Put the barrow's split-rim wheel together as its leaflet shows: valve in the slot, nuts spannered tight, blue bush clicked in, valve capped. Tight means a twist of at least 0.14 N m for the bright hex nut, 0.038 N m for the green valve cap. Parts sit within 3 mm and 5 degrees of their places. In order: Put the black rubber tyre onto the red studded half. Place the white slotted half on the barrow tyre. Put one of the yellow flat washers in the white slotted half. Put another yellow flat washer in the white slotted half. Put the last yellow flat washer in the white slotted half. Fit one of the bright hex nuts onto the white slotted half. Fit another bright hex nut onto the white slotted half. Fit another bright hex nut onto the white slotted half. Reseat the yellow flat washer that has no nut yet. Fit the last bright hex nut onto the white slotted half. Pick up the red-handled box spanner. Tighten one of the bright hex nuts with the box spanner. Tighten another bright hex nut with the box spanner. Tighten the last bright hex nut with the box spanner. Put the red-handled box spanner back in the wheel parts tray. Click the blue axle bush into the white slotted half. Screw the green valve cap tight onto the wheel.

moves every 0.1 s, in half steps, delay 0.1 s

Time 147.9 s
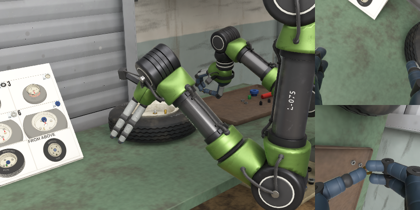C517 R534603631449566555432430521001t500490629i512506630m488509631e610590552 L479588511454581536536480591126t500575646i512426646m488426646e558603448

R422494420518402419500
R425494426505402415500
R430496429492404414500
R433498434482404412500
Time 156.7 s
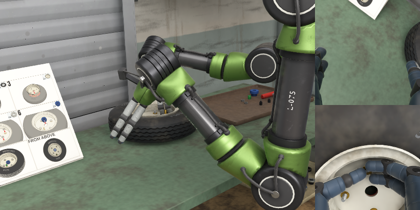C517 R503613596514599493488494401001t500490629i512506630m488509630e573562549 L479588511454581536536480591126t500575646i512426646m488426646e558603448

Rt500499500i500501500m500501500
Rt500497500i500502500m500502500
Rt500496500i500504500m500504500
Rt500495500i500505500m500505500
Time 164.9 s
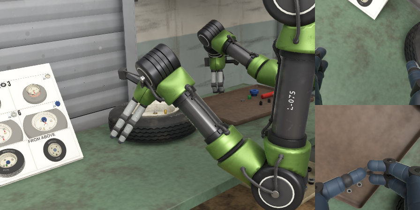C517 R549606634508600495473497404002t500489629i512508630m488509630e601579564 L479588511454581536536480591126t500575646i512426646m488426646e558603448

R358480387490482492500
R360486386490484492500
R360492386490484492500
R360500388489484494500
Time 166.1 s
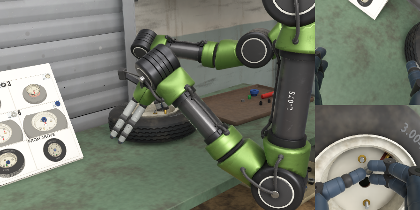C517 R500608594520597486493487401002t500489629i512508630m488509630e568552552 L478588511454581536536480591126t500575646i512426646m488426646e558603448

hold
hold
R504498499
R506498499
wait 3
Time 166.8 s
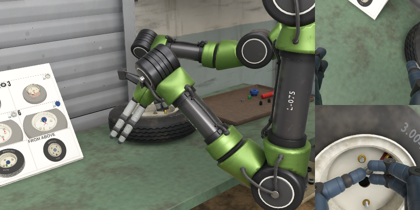C517 R500608594520597486493487401002t500489629i512508630m488509630e568553552 L478588511454581536536480591126t500575646i512426646m488426646e558603448

R517506505
R529512510
R529516510
R520516506
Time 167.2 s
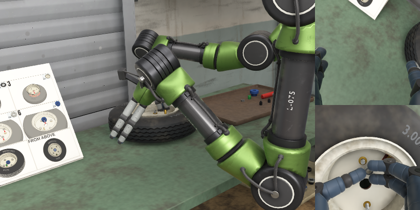C517 R501609595520597486493487401002t500489629i512508630m488509630e569555552 L478588511454581536536480591126t500575646i512426646m488426646e558603448

R509512502
R502510502
R500506500
R502502498
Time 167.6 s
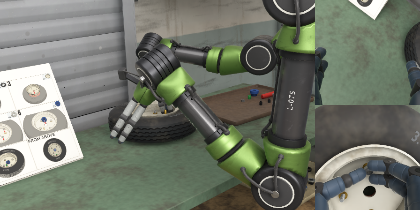C517 R503611596520597486493487401002t500489629i512508630m488509630e571557552 L478588511454581536536480591126t500575646i512426646m488426646e558603448

hold
R507500496
R508500498
R506502501
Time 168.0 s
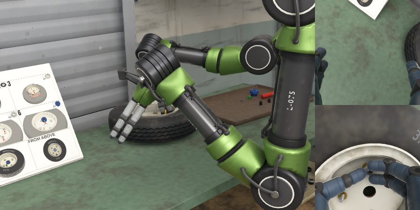C517 R503612596520597486493487401002t500489629i512508630m488508630e571557552 L478588511454581536536480591126t500575646i512426646m488426646e558603448

R504504501
R504506501
R504506499
hold
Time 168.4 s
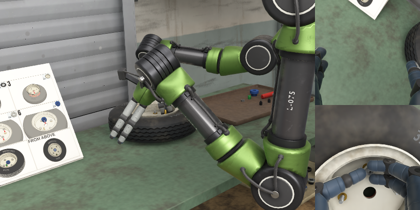C517 R503613596520597486493487401002t500489629i512508630m488509630e571557552 L478588511454581536536480591126t500575646i512426646m488426646e558603448

Rm500499500
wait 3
Rm500499500
Rt500498500i500502500m500502500
Rt500497500i500503500m500503500
Rt500495500i500505500m500505500
Rm500504500
hold
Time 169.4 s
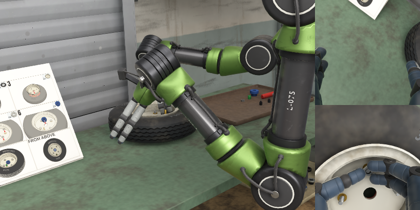C517 R503613596520597486493487401005t500488628i512509629m488510630e571557552 L478588511454581536536480591126t500575646i512426646m488426646e558603448

Rt500497501i500504502m500503501
Ri500505502
Rm500501500
Rt500498501i500506502m500499500
Rm500499500
R506492499i500506502
R506480499
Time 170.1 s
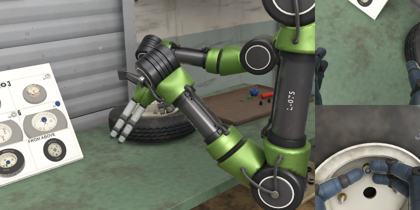C517 R503613596520597486493487401011t500484629i512511629m488513630e571557552 L478588511454581536536480591126t500575646i512426646m488426646e558603448

R511462504500504500500
R519444510502508502500t500501500
R539442533506518501500
R570452563511532502500i500499500m500501500
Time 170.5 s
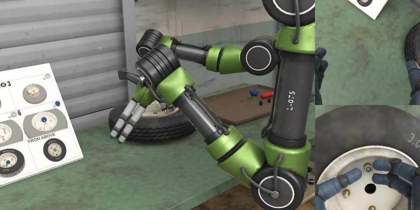C517 R505607597519597486490488401014t500484630i512516631m488513630e571557552 L479588511454581536536480591126t500575646i512426646m488426646e558603448

R598472590513544501500
R616492607513550501500
R624506613515552501500
R626516613515554501500
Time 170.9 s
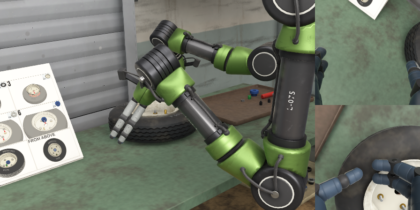C517 R519603611515598488468494405013t500484629i512515631m488514630e577563557 L478588511454581536536480591126t500575646i512426646m488426646e558603448

R628522612515554503500
R626526613513554503500
R626530613513554503500
R626530613513554503500
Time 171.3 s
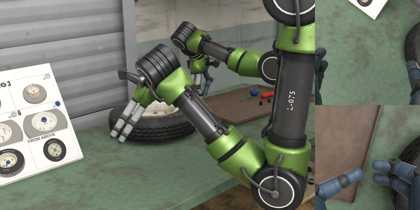C517 R538607629510599492442499419013t500484629i512515631m488514630e587568565 L479588511454581536536480591126t500575646i512426646m488426646e558603448

R625532611511554506500
R625532611511554506500
R623532611511556506500
R624530613509556506500
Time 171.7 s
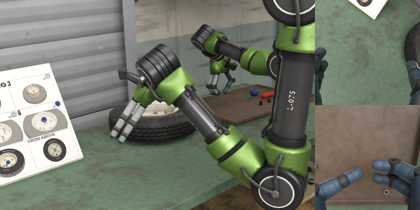C517 R558612647505600495420502440013t500484629i512515631m488514630e596569573 L479588511454581536536480591126t500575646i512426646m488426646e558603448

R616528605509552506500
R603522593508544507500
R577516566507534505500
R547508539505520503500
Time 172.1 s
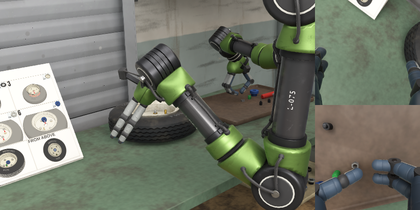C517 R575617664501600499407501464013t500484629i512515631m488514630e603564584 L479588512454581536536480591126t500575646i512426646m488426646e558603448

hold
hold
hold
hold
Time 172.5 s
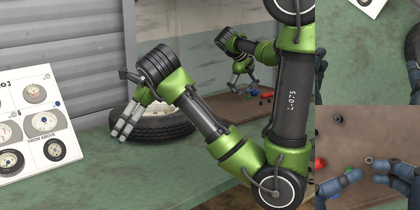C517 R579618668500600500405500470013t500484629i512515631m488514630e606562587 L479588511454581536536480591126t500575646i512426646m488426646e558603448

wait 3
R499498496
hold
hold
R500498498
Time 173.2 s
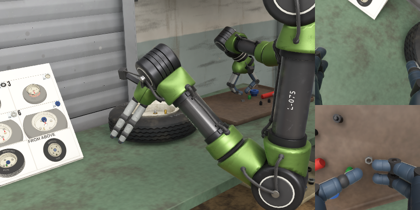C517 R579618668500600500405500470013t500484629i512515631m488514630e606562587 L479588512454581536536480591126t500575646i512426646m488426646e558603448

hold
hold
R501512494500502500500t500496500i500504500m500505500
R502528489
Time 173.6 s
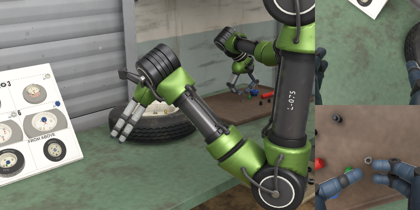C517 R579618668500600500405500470013t500484629i512515631m488514630e606562587 L479588512454581536536480591126t500575646i512426646m488426646e558603448

R502538489t500496500
R503536493
R501528496
R502520498
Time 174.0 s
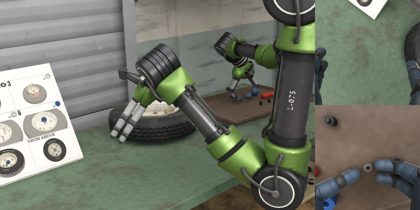C517 R579623667501600500404500471022t500480629i512519631m488519630e606562587 L479588512454581536536480591126t500575646i512426646m488426646e558603448

hold
R502504498
hold
hold
Rt500503501i500496500m500496500
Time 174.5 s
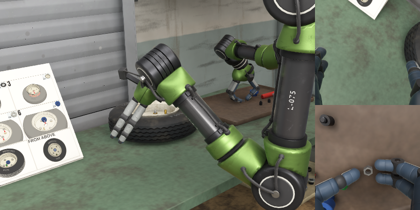C517 R579625667500600500404501471021t500480629i512519631m488519630e606562587 L479588511454581536536480591126t500575646i512426646m488426646e558603448

Rt500504501i500495500m500495500
Ri500495500
Rt500504500i500495500m500495500
Rt500504500i500495500m500495500
Rt500504500i500495500m500495500
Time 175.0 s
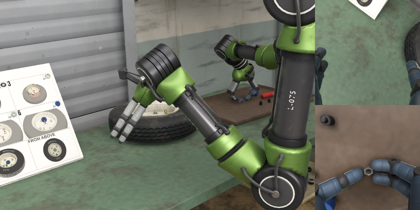C517 R579625667501600500404501471012t500485629i512514631m488514630e606562587 L479588511454581536536480591126t500575646i512426646m488426646e558603448

Rt500504501i500495500m500495500
Rt500504501i500495500m500495500
Rt500499501i500495500m500495500
Rt500499500i500499499m500500499
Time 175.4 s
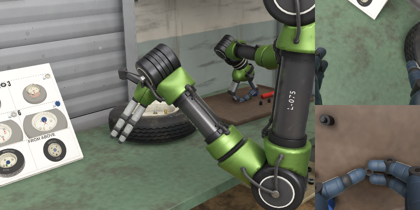C517 R579625667500600500404501471003t500489629i512509631m488509631e606562587 L479588511454581536536480591126t500575646i512426646m488426646e558603448

R501502496t500501499i500499498m500499499
R502494498m500500499
R501482496500502502500
R494464493500508502500i500499500
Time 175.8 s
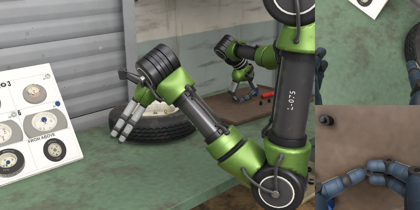C517 R579625667500600500404500471003t500489629i512508631m488508631e606562587 L479588511454581536536480591126t500575646i512426646m488426646e558603448

R487450484503518505500
R465440470515532515500
R445438454532544528500
R428442439548552545500i500499499
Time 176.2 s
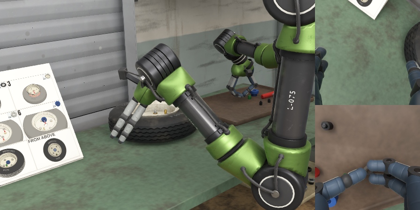C517 R577619665497600503402498479002t500489629i512508631m488509631e606564585 L479588512454581536536480591126t500575646i512426646m488426646e558603448

R419446427558556561500
R407452415555560576500
R393456406544562591500
R377460401522560596500
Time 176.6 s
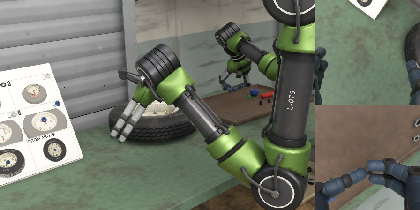C517 R563610656475590534404472504001t500490629i512508631m488508631e609580570 L479588511454581536536480591126t500575646i512426646m488426646e558603448

R369464399500556596500
R362468398476552589500
R360472398456550581500
R358476399438548566500
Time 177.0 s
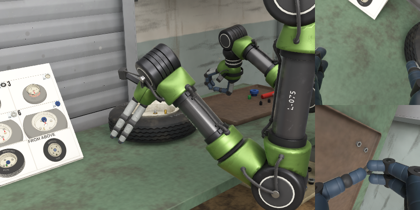C517 R543604641448567553435429528001t500490629i512508631m488508631e612589557 L479588511454581536536480591126t500575646i512426646m488426646e558603448

R356480399423548551500
R354484400410552529500
R353488402402556508500
R365490410405556485500
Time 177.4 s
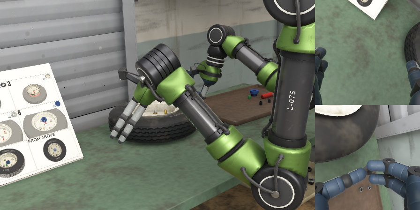C517 R520601625441568544472432567001t500490629i512508630m488508631e605585558 L479588511454581536536480591126t500575646i512426646m488426646e558603448

R384494422416554469500
R398496431426550460500
R399506429440554468500
R392514422451560480500
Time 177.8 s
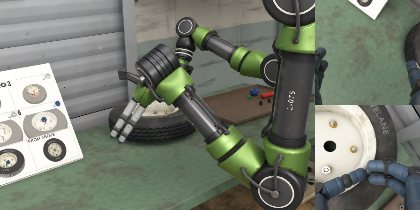C517 R500601612461590521492474596001t500490629i512508630m488508631e587567565 L478588511454581536536480591126t500575646i512426646m488426646e558603448

R405530426466558493500
R427540442478548501500
R458536464489532504500
R480522484
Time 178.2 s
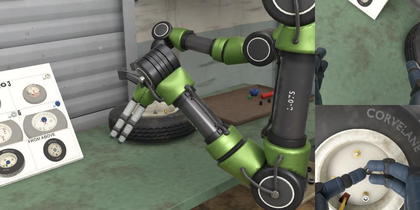C517 R484605600474596510521496598001t500490629i512508630m488509631e575554565 L478588511454581536536480591126t500575646i512426646m488426646e558603448

hold
hold
hold
hold
